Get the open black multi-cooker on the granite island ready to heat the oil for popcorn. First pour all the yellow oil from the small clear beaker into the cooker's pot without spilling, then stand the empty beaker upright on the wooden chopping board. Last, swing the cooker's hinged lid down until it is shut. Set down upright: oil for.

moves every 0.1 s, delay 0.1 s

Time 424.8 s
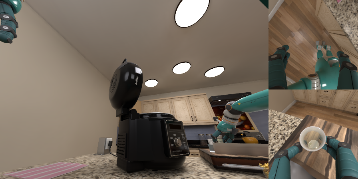C472 R631506407493569572600500510035t500473645i512525646m488526646e627470291 L417453270501600500590499543126t500575645i512426647m488426647e389431211

R501499500
hold
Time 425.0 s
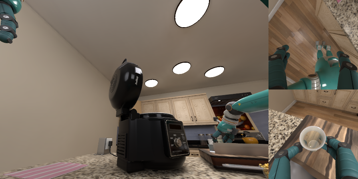C472 R631506407493569572600500510035t500473645i512525646m488526646e627470291 L417453270501600500590499543126t500575645i512426647m488426647e389431211

hold
hold
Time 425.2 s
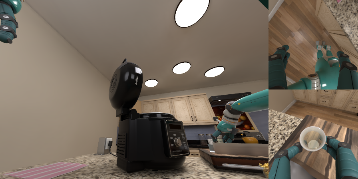C472 R631506407493570572600500510035t500473645i512525646m488526646e627470291 L417453270501600500590499543126t500575645i512426647m488426647e389431211

hold
hold
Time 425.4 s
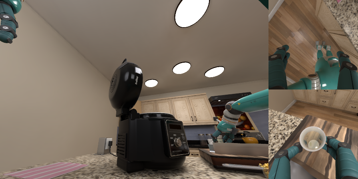C472 R631506407493570572600500510035t500473645i512525646m488526646e627470291 L417453270501600500590499543126t500575645i512426647m488426647e389431211

Rt500510497i500492498m500492498
Rt500504499i500497499m500497499
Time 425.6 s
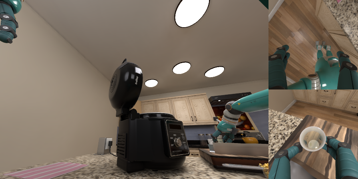C472 R631506407493570572600500510035t500473645i512525646m488526646e627470291 L417453270501600500590499543126t500575645i512426647m488426647e389431211

Rt500499500i500501500m500501500
Rt500498500i500502500m500502500
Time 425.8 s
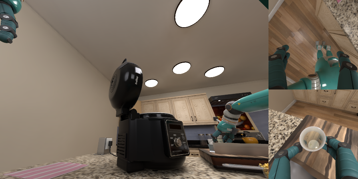C472 R631506407493570572600500510036t500473645i512525646m488526646e627470291 L417453270501600500590499543126t500575645i512426647m488426647e389431211

Rt500497500i500503500m500503500
Rt500496500i500504500m500504500
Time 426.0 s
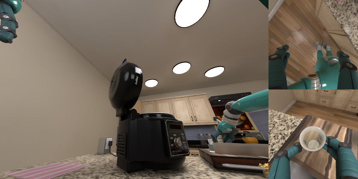C472 R631506407493570572600500510039t500471645i512527646m488527646e627470291 L417453270501600500590499543126t500575645i512426647m488426647e389431211

Rt500489500i500512500m500512500
hold
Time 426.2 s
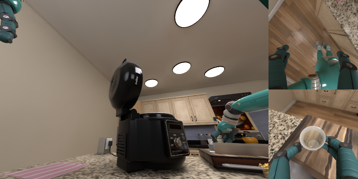C472 R631506407493570572600500510042t500469645i512528646m488529646e627470291 L417453270501600500590499543126t500575645i512426647m488426647e389431211

Rm500508500
hold
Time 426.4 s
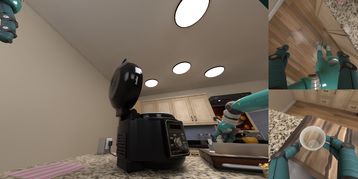C472 R631506407493570572600500510056t500462645i512536646m488536647e627470291 L417453270501600500590499543126t500575645i512426647m488426647e389431211

hold
hold
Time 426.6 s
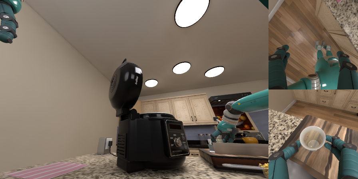C472 R631506407493570572600500510062t500460645i512539646m488539646e627470291 L417453270501600500590499543126t500575645i512426647m488426647e389431211

R500493497
R500483494
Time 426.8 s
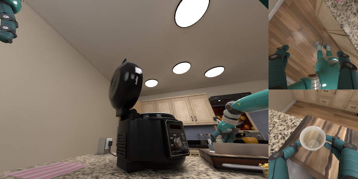C472 R631506407493570572600500510062t500460645i512539646m488539646e627470291 L417453270501600500590499543126t500575645i512426647m488426647e389431211

R501471489
R499461485
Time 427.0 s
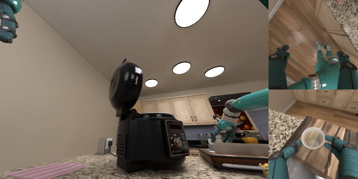C472 R631502406493569572600500510062t500460645i512539646m488539646e628471290 L417453270501600500590499543126t500575645i512426647m488426647e389431211

R492455482502499501500
R484452480503498501500
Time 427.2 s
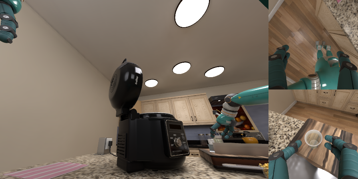C472 R631494402493569572600500510062t500460645i512539646m488539646e629472288 L417453270501600500590499543126t500575645i512426647m488426647e389431211

R472453479505497502500
R461455479507495503500
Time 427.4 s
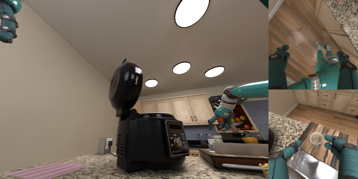C472 R628484398491568573599501511062t500460645i512539646m488539646e630473286 L417453270501600500590499543126t500575645i512426647m488426647e389431211

R455457479508494503500
R452458479508494504500
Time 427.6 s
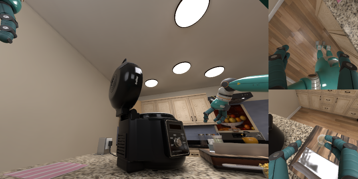C472 R619474393487563576599502515062t500460645i512539646m488539646e632475284 L417453270501600500590499543126t500575645i512426647m488426647e389431211

R451459479508494504500
R451459478508494504500e499494500
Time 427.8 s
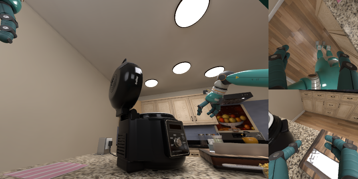C472 R609465389483558580598503519062t500460645i512539646m488539646e632476284 L417453270501600500590499543126t500575645i512426647m488426647e389431211

R452459479508494504500
R452459479508493504500
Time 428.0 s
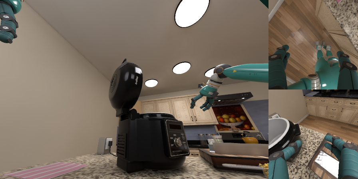C472 R599455384478552582597505523062t500460645i512539646m488539646e632475284 L417453270501600500590499543126t500575645i512426647m488426647e389431211

R452460480509493504500
R451460480509494504500
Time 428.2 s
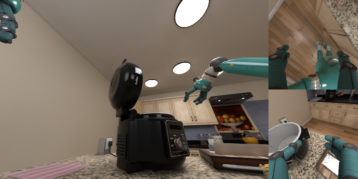C472 R588447379473547584596506528062t500460645i512539646m488539646e631473285 L417454270501600500590499543126t500575645i512426647m488426647e389431211

R452461481508494504500
R451461481508493504500
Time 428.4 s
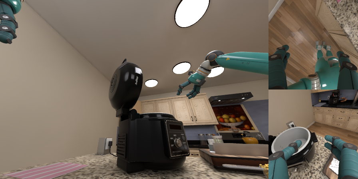C472 R577438375468540586594506532062t500460645i512539646m488539646e629470287 L417454270501600500590499543126t500575645i512426647m488426647e389431211

R451462482509494503500
R451463483509494503500
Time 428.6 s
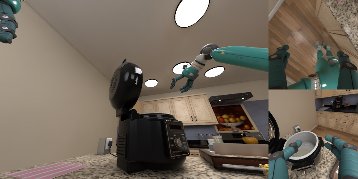C472 R567429371462534586592507538062t500460645i512539646m488539646e626466289 L417454270501600500590499543126t500575645i512426647m488426647e389431211

R450463484509494504500
R449463485508494504500
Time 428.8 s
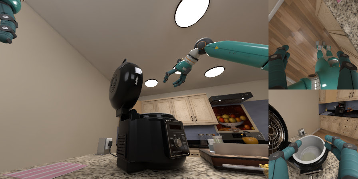C472 R556421367458527587591506542062t500460645i512539646m488539646e623461291 L417454270501600500590499543126t500575645i512426647m488426647e389431211

R449464485508494504500
R449465486509494504500e476477508
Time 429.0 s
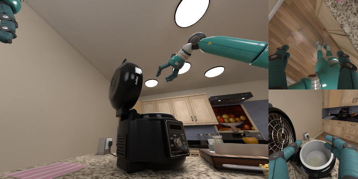C472 R545413364454521586589506546062t500460645i512539646m488539646e619455293 L417454270501600500590500543126t500575645i512426647m488426647e389431211

R450466487509494504500e474478509
R449466487509494504500
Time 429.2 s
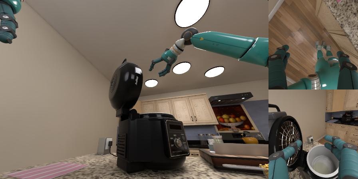C472 R534404360450514585586505550062t500460645i512539646m488539646e613450295 L417454270501600500590499543126t500575645i512426647m488426647e389431211

R449465487509494504500
R449468488509494503500
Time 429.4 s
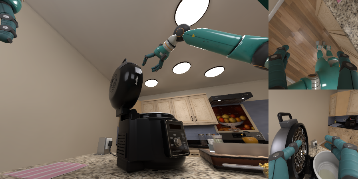C472 R522396357446507584584504554062t500460645i512539646m488539646e607444296 L417453270501600500590499543126t500575645i512426647m488426647e389431211

R452470490508494503500
R457473491507495503500
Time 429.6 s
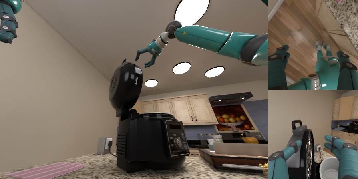C472 R511389355442501581581503558062t500460645i512539646m488539646e600439297 L417453270501600500590499543126t500575645i512426647m488426647e389431211

R467480493506496503500e476489503
R479487495504497502500e484495504
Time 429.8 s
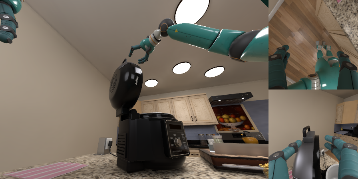C472 R501383353439495579579501561062t500460645i512539646m488539646e594434297 L417453270501600500590499543126t500575645i512426647m488426647e389431211

R491494499502499501500
hold
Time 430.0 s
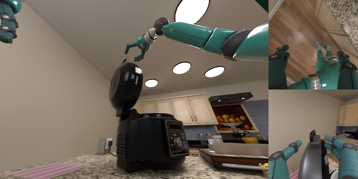C472 R496380352437492577578500563062t500460645i512539646m488539646e590433298 L417453270501600500590499543126t500575645i512426647m488426647e389431211

R500500500
hold
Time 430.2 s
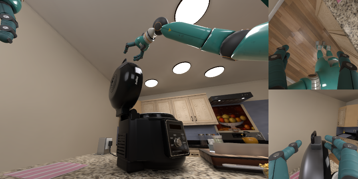C472 R496379352437491577578500563062t500460645i512539646m488539646e589433298 L417453270501600500590499543126t500575645i512426647m488426647e389431211

R499500501t500504500i500496500m500496500
R497500504t500512500i500488500m500488500
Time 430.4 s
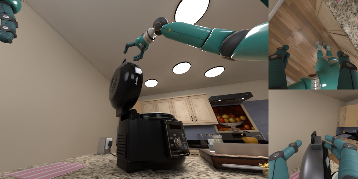C472 R496379352437491577578500563062t500460645i512539646m488539646e589433298 L417453270501600500590499543126t500575645i512426647m488426647e389431211

R493501509
R487501515t500501500i500499500m500499500
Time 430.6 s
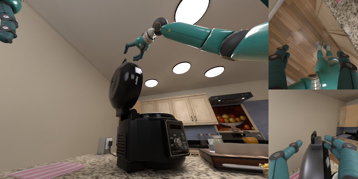C472 R495379352437491577578500563055t500463645i512536646m488536647e589433298 L417453270501600500590499543126t500575645i512426647m488426647e389431211

R483501519t500506499i500496499m500495499
R482500519t500501500i500499500m500499500
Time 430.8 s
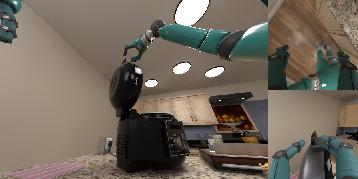C472 R493379355437491577578500563043t500469645i512530646m488530647e586432299 L417453270501600500590499543126t500575645i512426647m488426647e389431211

R485500517t500507499i500494499m500494499
R490501513t500510498i500492499m500492499
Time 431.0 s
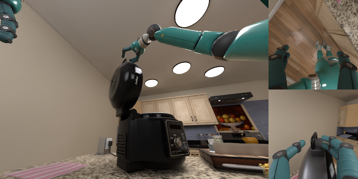C472 R489379359437492577578500563041t500471645i512529646m488529646e582431300 L417453270501600500590499543126t500575645i512426647m488426647e389431211

R494501508t500500501i500500501m500499500e493503505
R498501504t500504500i500497500m500496500
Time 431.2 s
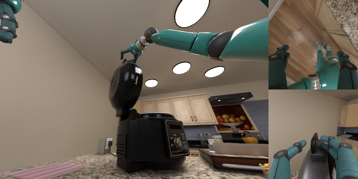C472 R486380363437491577578500563034t500474644i512526645m488526646e579431300 L417453270501600500590499543126t500575645i512426647m488426647e389431211

R499501502t500496502i500502501m500502501
Rm500502501
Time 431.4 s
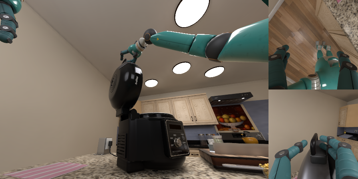C472 R485380363437491577578500563033t500475645i512526646m488524646e578432301 L417453270501600500590499543126t500575645i512426647m488426647e389431211

R500500500500499500500m500503501
hold
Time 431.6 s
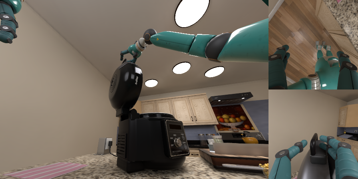C472 R485380363437491577578500563034t500474645i512526646m488525646e578432301 L417453270501600500590499543126t500575645i512426647m488426647e389431211

hold
Rm500502500
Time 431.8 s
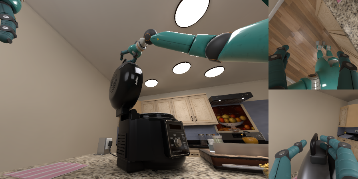C472 R485380363437491577577500564036t500473646i512526646m488526647e578432301 L417453270501600500590499543126t500575645i512426647m488426647e389431211

hold
Rt500506500i500496500m500495500
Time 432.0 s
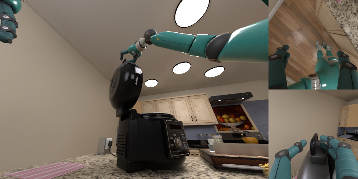C472 R485380363437491577577500564036t500473646i512526646m488526647e578432301 L417453270501600500590499543126t500575645i512426647m488426647e389431211

Rm500495500
Rt500506500i500495500m500495500
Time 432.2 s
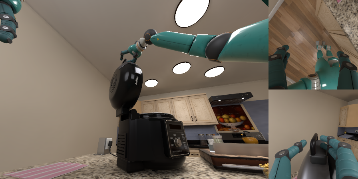C472 R485380363437491577577500564035t500474646i512526646m488526647e578432301 L417453270501600500590499543126t500575645i512426647m488426647e389431211

Rt500506500i500495500m500494500
R499500500t500506500i500496500m500494500
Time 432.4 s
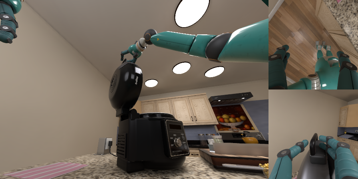C472 R486380364437491577577500564027t500478646i512523646m488523647e578432301 L417453270501600500590499543126t500575645i512426647m488426647e389431211

Rt500506500i500496500m500499500
Rt500506499i500496500
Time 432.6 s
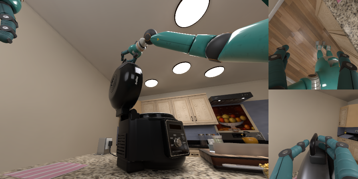C472 R486380364437491577577500564021t500482646i512520646m488521647e578432301 L417453270501600500590499543126t500575645i512426647m488426647e389431211

Rt500506499i500496500
Rt500505500i500496500
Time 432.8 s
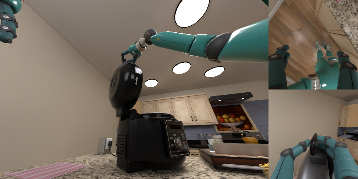C472 R486380364437491577577500564017t500485646i512518646m488521647e578432301 L417453270501600500590499543126t500575645i512426647m488426647e389431211

Rt500504500i500496500
Rt500499500i500495500
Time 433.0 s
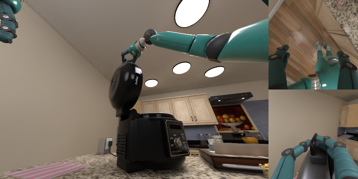C472 R485380363437491577577500564014t500488645i512516646m488522647e578432301 L417453270501600500590499543126t500575645i512426647m488426647e389431211

Rt500503498i500498499m500495498
Rt500510495i500493497m500490497
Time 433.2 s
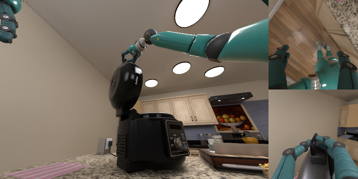C472 R485380363437491577577500564013t500488646i512515647m488522647e578432301 L417453270501600500590499543126t500575645i512426647m488426647e389431211

Rt500517492i500489495m500487496
Rt500517492i500488495
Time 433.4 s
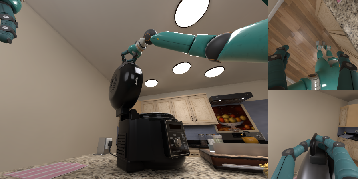C472 R485380364437491577577500564011t500489645i512514646m488520646e578432301 L417453270501600500590499543126t500575645i512426647m488426647e389431211

Ri500487495
R501501500500500501500i500486494m500496499
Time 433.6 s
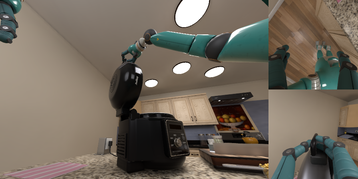C472 R485380363436491577577500564006t500491644i512514646m488515645e578432301 L417453270501600500590499543126t500575645i512426647m488426647e389431211

hold
Rt500515492
